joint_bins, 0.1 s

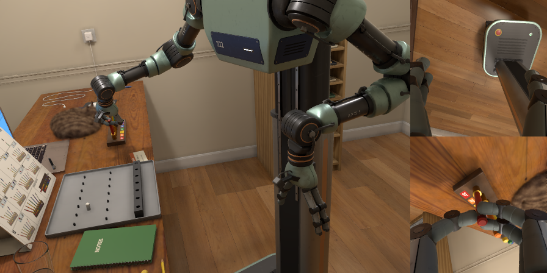R joints -10 52 88 18 -88 51, 341 -654 868, -13 -55 -82, 69 -65 32, 0, tips 0 -10 129, 12 6 130, -12 8 130. L joints -57 14 141 8 -83 101, 130 259 841, 0 0 -100, 0 -100 0, 126, tips 0 75 145, 12 -74 147, -12 -74 147. Torso joints 788. Base. Camera 698 873 1429, -42 -81 -40, -86 50 -9

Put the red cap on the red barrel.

129 127 126 127 129 127 0 128 128 128 128 128 128 128 128 128 128 128 128 128 128 128 255 128 128 128 128 128 128 128 128 128 128 128 128 128
